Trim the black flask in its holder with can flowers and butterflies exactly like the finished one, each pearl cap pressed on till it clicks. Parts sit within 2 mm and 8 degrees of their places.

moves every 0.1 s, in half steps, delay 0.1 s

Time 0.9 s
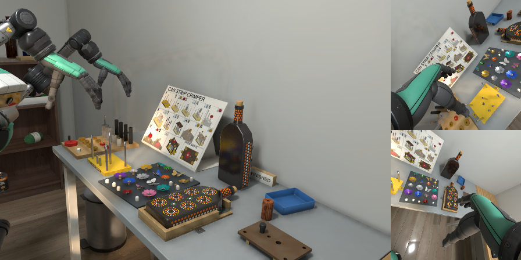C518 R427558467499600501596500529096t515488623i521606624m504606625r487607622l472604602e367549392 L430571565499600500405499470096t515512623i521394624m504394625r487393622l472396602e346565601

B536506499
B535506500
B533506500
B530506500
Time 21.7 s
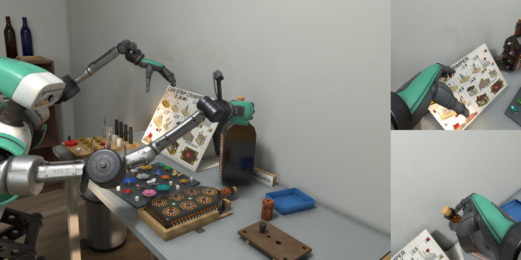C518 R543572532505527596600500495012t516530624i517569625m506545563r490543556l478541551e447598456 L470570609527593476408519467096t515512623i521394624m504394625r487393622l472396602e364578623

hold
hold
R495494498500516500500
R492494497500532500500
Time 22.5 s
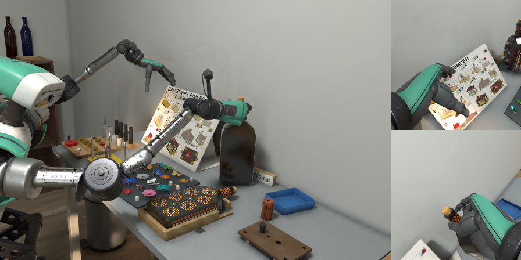C518 R543572532528527592596500471013t517530624i517569625m506545563r490543556l478541551e447603450 L470570609527593476408519467096t515512623i521394624m504394625r487393622l472396602e364578623

R490492503500538500500
R490490503502538499500
R490494503502538499500
R490494503500538500500
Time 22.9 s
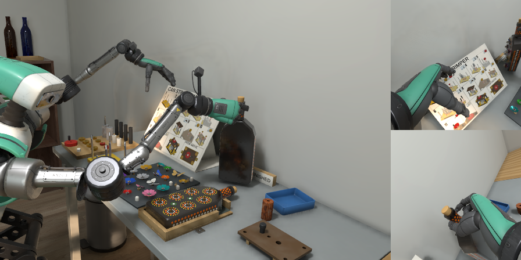C518 R542572532552527581584500446013t517530624i517569625m506545563r490543556l478541551e447603452 L470570609527593476408519467096t515512623i521394624m504394625r487393622l472396602e364578623

R492494502500538500500
R493494504500538500500
R492494506500538500500
R492494506500536500500e488472554
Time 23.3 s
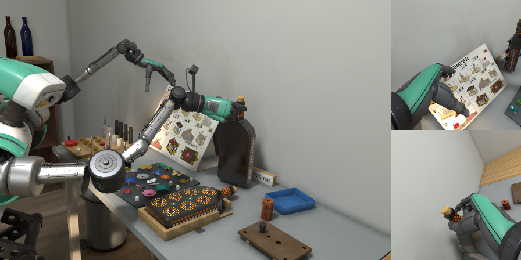C518 R542572533572527564566500425013t517530624i517569625m506545563r490543556l478541551e446601461 L470570609527593476408519467096t515512623i521394624m504394625r487393622l472396602e364578623

R491496505500532500500e487472552
R493494504500528500500e485476549
R495498503500522500500e486484541
R496502500500514500500
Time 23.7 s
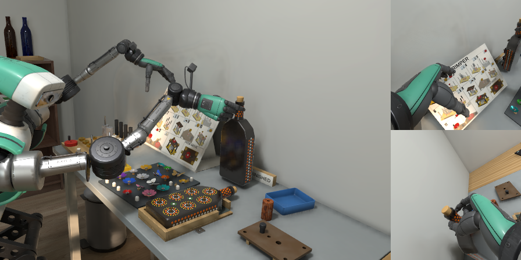C518 R542572533585527545547500412013t517530624i517569625m506545563r490543556l478541551e444596472 L469570609527593476408519467096t515512623i521394624m504394625r487393622l472396602e364578623

R496504500
R495506498499502498500
R497506499
R499508498500500500500t505520493i502479493
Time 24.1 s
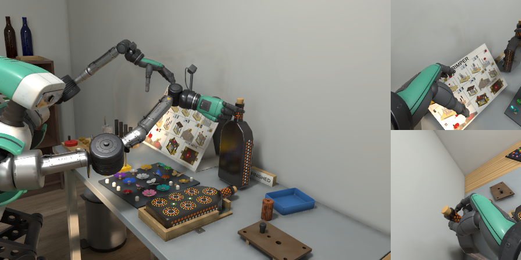C518 R541573533588527540541500409013t517530624i517569625m506545563r490543556l478541551e443596475 L470570609527593476408519467096t515512623i521394624m504394625r487393622l472396602e364578623

Rt502507498i500493498
Rt500499500i500501500
Rt500499500
Rt501498500i501501500
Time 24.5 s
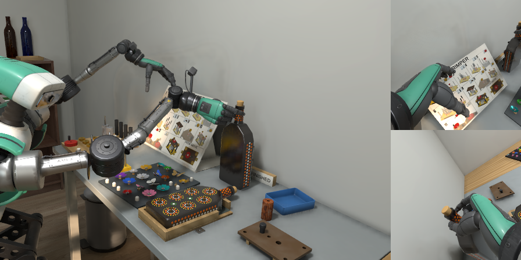C518 R542575533588527540541500409014t516528624i516571625m506545563r490543556l478541551e443597475 L470570609527593476408519467096t515512623i521394624m504394625r487393622l472396602e364578623

Rt500498500i500501500
Rt500493500i500505500m500499502r500499501l500499501
Rt499487500i499511500m500499505r500500503l501498503
Rt499484500i499513500m500498507r500498506l501498505
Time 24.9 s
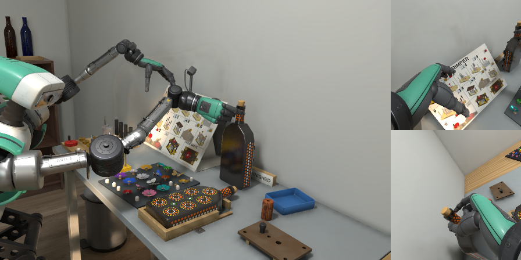C518 R541574533588527540541500409019t517525624i516573625m506545563r490543556l478541551e443597475 L469570609527593476408519467096t515512623i521394624m504394625r487393622l472396602e364578623

Ri499508500m500499507r500499503 L497496499
Rt499494500i499502500m500500506r501497504
Rr500498503l500500502
Rr500499503
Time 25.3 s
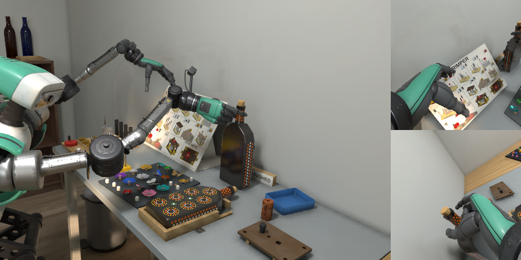C518 R541575533588527540541500409039t516510624i515585626m506543572r490541562l479539556e443597475 L469570609528593476408519467096t515512623i521394624m504394625r487393622l472396602e364578623

Rm500500501l500500502
R498498501r500501502
Rl501500502
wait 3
R500498500
hold
R500500500
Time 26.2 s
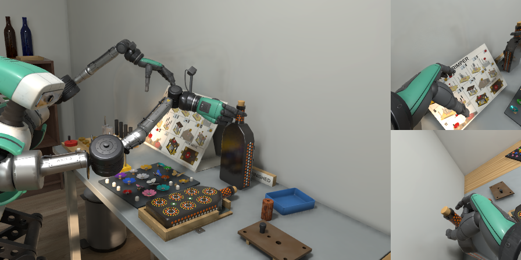C518 R542575533588527540541500409040t515509624i515584626m506543574r490540566l479539560e443597475 L469570609528593476408519467096t515512623i521394624m504394625r487393622l472396602e364578623

hold
hold
hold
R487494493
R472488485
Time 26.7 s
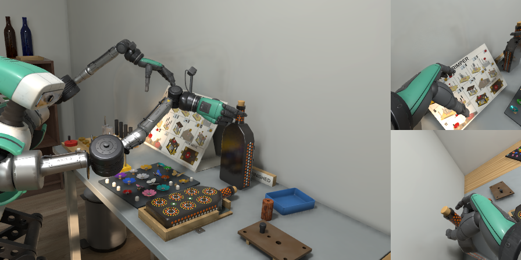C518 R542575533588527540541500409040t515509624i515584626m506543574r490540566l479539560e443597475 L469570609528593476408519467096t515512623i521394624m504394625r487393622l472396602e364578623

R455484479e513510459
R443480473e512510451
R434478469e512512453
R435480471e509508457
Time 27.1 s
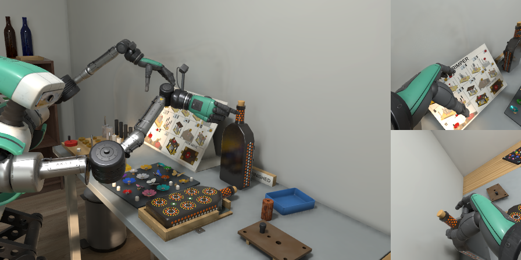C518 R533572529588527540541500409040t515509624i515584626m506543574r490540566l479539560e445599467 L469570609528593476408519467096t515512623i521394624m504394625r487393622l472396602e364578623

R458486481e505504475
R485494492
R497498499
hold
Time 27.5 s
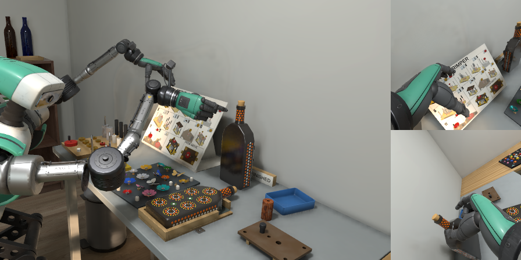C518 R524569525588527540541500409040t515509624i515584626m506543574r490540566l479539560e446600461 L469570609528593476408519467096t515512623i521394624m504394625r487393622l472396602e364578623

hold
Rt500498500i500503500
Rt500491501i500510501
Rt500484500i500517499
Rt500482499i500516498
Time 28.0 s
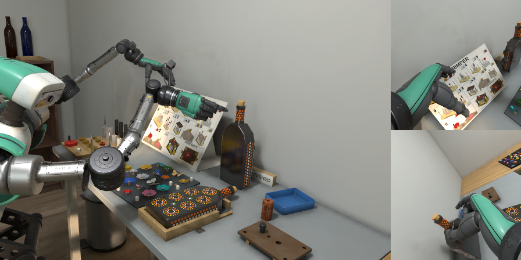C518 R524569525588527540541500409045t515506625i515589626m506543574r490540566l479539560e446600461 L469570609528593476408519467096t515512623i521394624m504394625r487393622l472396602e364578623

Rt500488498i500510498
hold
hold
hold
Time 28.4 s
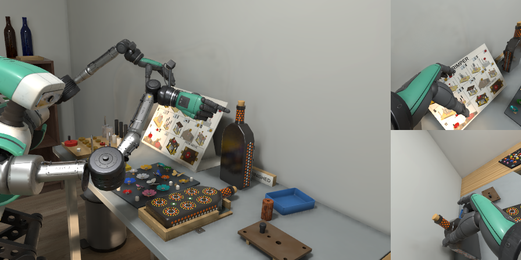C518 R524569525588527540541500409071t515488623i515604624m506543574r490540566l479539560e446600461 L469570609528593476408519467096t515512623i521394624m504394625r487393622l472396602e364578623

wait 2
R500492500498500501500t500507501i500497501
R498486501496498505500t500512501i500492501
R492484502489492513500t500514500i500488501
R488488504481486519500t500512495i500490500
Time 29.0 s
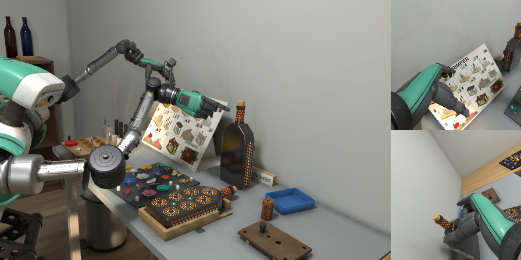C518 R524568525587530540542499409058t515497624i515597626m506543574r490540566l479539560e446599462 L469570609528593476408519467096t515512623i521394624m504394625r487393622l472396602e364578623

R485492506476484524500t500511489i500495498
R480494508476484524500t500512484i500493490
R473496509476484524500t501510487i501489482
R472502510476484524500t500505493i501490484
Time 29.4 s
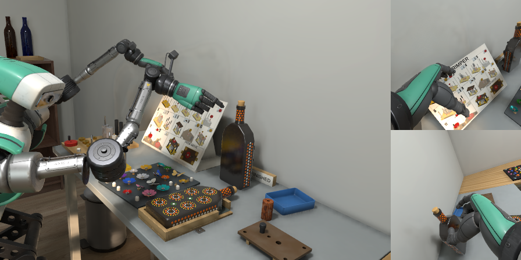C518 R520567527575551542553492416035t516514611i515584620m506543574r490540566l479539560e446595463 L469570609528593476408519467096t515512623i521394624m504394625r487393622l472396602e364578623

R471506513477484526500t500503499i501496499e495474507
R467510515477484526500t501515496i501488498m500500498r500500498l500500498e494474510
R464516517476484524500t500502499i500500499m500500501r500499500l500501500e495474507
R464522517476484524500t501507498i501493495m500500499r500500499l500500499e495474503
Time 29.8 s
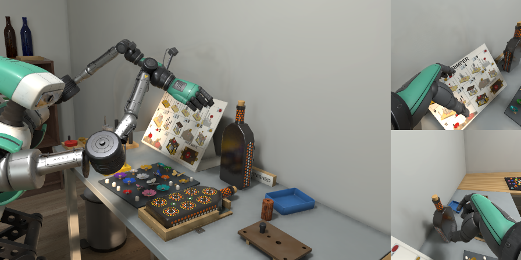C518 R513570530559570540564489424017t516525606i516571610m506543573r490540565l479539559e445590464 L469570609528593476408519467096t515512623i521394624m504394625r487393622l472396602e364578623

R465532516476484524500t500494501i500503498m500500501r500500501l500500501e496472500
R464536517476484524500t500494501i500503499e494470497
R464544517476484524500e494474497
R464552517476484524500e495478498
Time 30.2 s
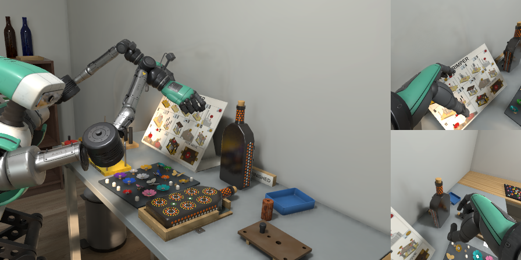C518 R504578533542585531574488434024t517520606i516574607m506543574r490540566l478539559e444584464 L469570609528593476408519467096t515512623i521394624m504394625r487393622l472396602e364578623

R466564518476484524500e496482500
R470572516477484526500e496488502
R473580517477484526500e496492500
R474588516478484523500e496488500
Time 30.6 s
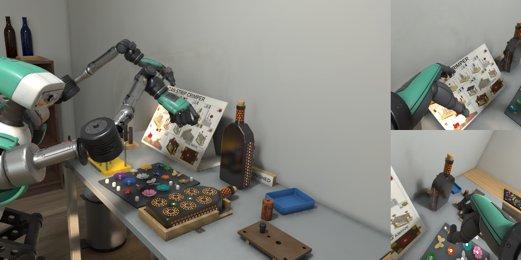C518 R497593536523595519583491445026t516518607i516576607m506543574r490540566l478539560e443581464 L469570609528593476408519467096t515512623i521394624m504394625r487393622l472396602e364578623

R480596513480486522500e498496505
R487598509480488522500
R490598507481488519500
R492596506483488516500
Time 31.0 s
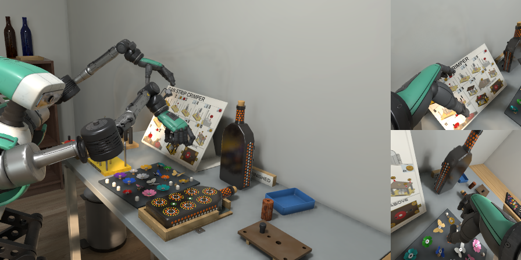C518 R493614538506600506589497454026t516518607i516576607m506543574r490540566l478539560e442581465 L469570609528593476408519467096t515512623i521394624m504394625r487393622l472396602e364578623

R495586503491494509500
R498572501497498504500
R499550498e504518495
R497532499
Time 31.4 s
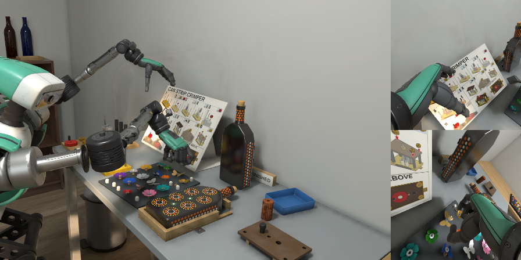C518 R492631538500600500591500458026t516518607i516576607m506543574r490540566l478539560e444590467 L469570609528593476408519467096t515512623i521394624m504394625r487393622l472396602e364578623

R498514501
R500508500
hold
hold
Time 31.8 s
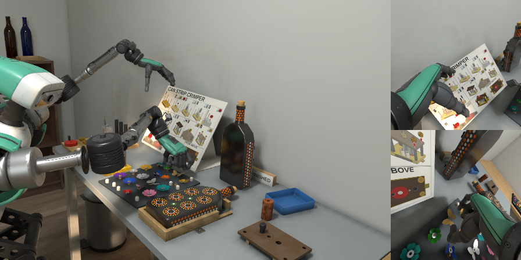C518 R491634539500600500591500458026t516518607i516576607m506543574r490540566l478539560e444591467 L469570609528593476408519467096t515512623i521394624m504394625r487393622l472396602e364578623

hold
R500504500
R500512500500498500500
R500518500
R500516500
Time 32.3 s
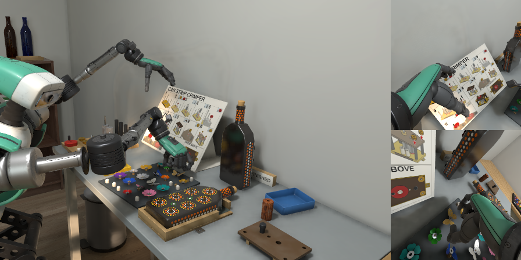C518 R491636539500600500591500459026t516518607i516576607m506543574r490540566l478539560e445592466 L469570609528593476408519467096t515512623i521394624m504394625r487393622l472396602e364578623

R500514500
R499512498
R499510498
R500506500
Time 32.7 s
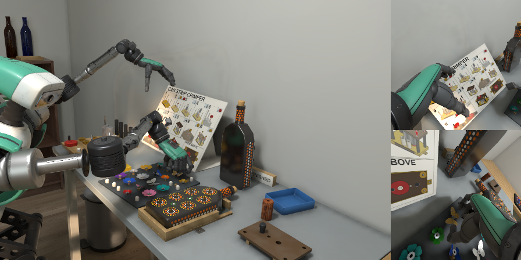C518 R491639539500600500591500459026t516518607i516576607m506543574r490540566l478539560e445594466 L469570609528593476408519467096t515512623i521394624m504394625r487393622l472396602e364578623

R500502500
hold
Rt500503500i500497500
Rt500505500i500495500
hold
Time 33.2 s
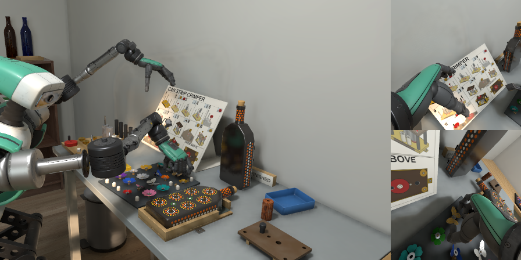C518 R492640539500600500591500459026t516518607i516575607m506543574r490540566l478539560e445594466 L469570609528593476408519467096t515512623i521394624m504394625r487393622l472396602e364578623

Ri500495500
Rt500497500i501495500
Rt500498500i500499500
Rm500500498r500500498l500500499
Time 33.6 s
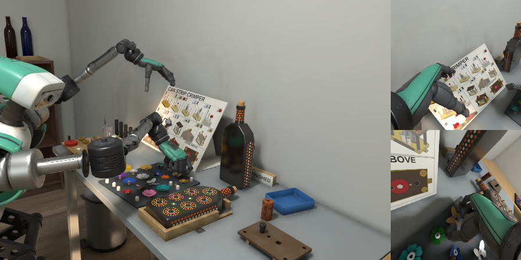C518 R491640538500600500591500459020t516521607i517569608m506543574r490540566l478539560e445594466 L469570609528593476408519467096t515512623i521394624m504394625r487393622l472396602e364578623

Rt500502499i500499499l500500498
Rm500500497r500500498
Rr500501498l501500498
hold
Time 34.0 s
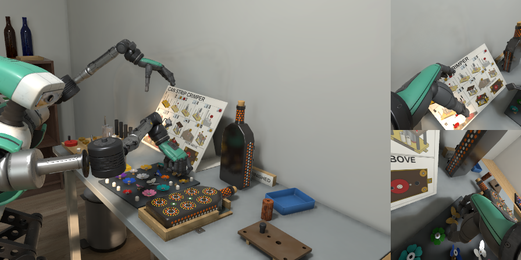C518 R492640538500600500591500459020t516521606i517569607m506543572r490540564l478539558e445594466 L469570609528593476408519467096t515512623i521394624m504394625r487393622l472396602e364578623

Rt500501500
R500498500
R500492500
R500484500
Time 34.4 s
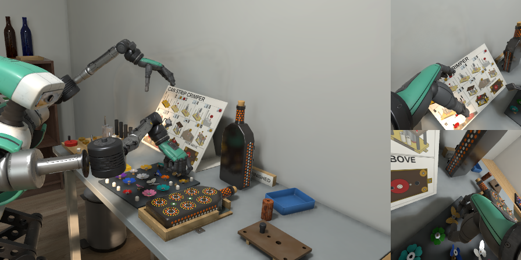C518 R491640538500600500591500459020t516521606i517569607m506543571r490541563l479539557e445594466 L469570609528593476408519467096t515512623i521394624m504394625r487393622l472396602e364578623

R499470498
R502458495500504500500
R512448476500512500500
R523444454500520500500e498470483
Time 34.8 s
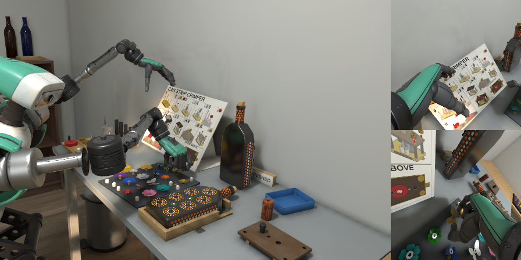C518 R492634538500600500591500458020t516522606i517569607m506543571r490541563l479539557e445592466 L469570609528593476408519467096t515512623i521394624m504394625r487393622l472396602e364578623

R534450432500522500500e501474468
R541462420500522500500e502482456
R544474411500520500500
R546478411500520500500
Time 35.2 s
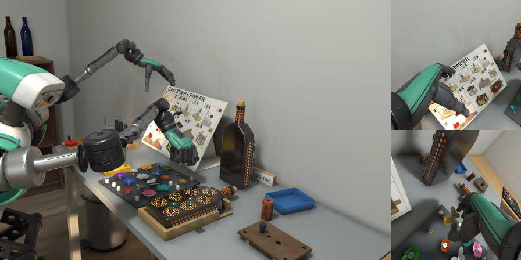C518 R498624525500600500583500445020t516522606i517569607m506543571r490541563l479539557e445587460 L469570609528593476408519467096t515512623i521394624m504394625r487393622l472396602e364578623

R546486411500520500500
R547490410500518500500
R547496410498520501500e497498461
R544500411498522501500e497496468
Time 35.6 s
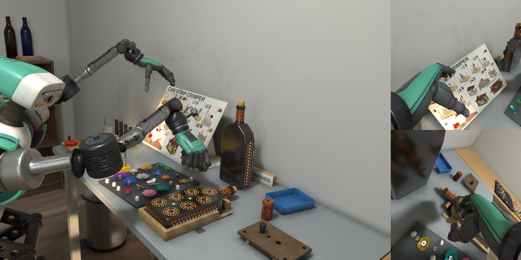C518 R508621506500600501575501434020t516522606i517569607m506543571r490541563l479539557e445587450 L469570609528593476408519467096t515512623i521394624m504394625r487393622l472396602e364578623

R539502423499522498500
R532506436499520498500
R520514460500516500500
R510514481500510500500
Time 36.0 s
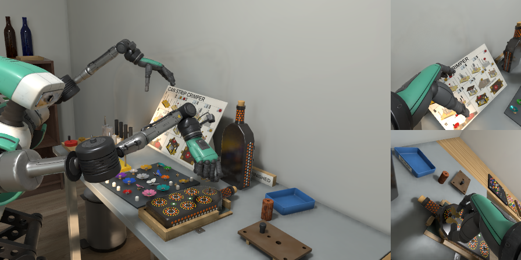C518 R517622490500600500564500423020t516522606i517569607m506543571r490541563l479539557e445587445 L469570609528593476408519467096t515512623i521394624m504394625r487393622l472396602e364578623

R503510494
R500504500
hold
hold
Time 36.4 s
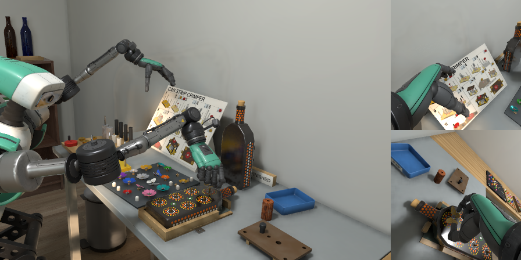C518 R518624487500600500560500420020t516522606i517569607m506543571r490541563l479539557e445588445 L469570609528593476408519467096t515512623i521394624m504394625r487393622l472396602e364578623

hold
R497502499
R495506498500498500500
R495508498
R497508499
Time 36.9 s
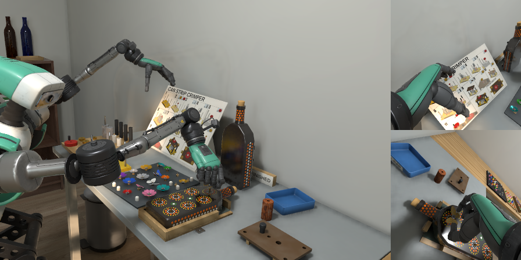C518 R518625487500600500561500420020t516522606i517569607m506543571r490541563l479539557e445589444 L469570609528593476408519467096t515512623i521394624m504394625r487393622l472396602e364578623

R500508500
R500506500
hold
hold
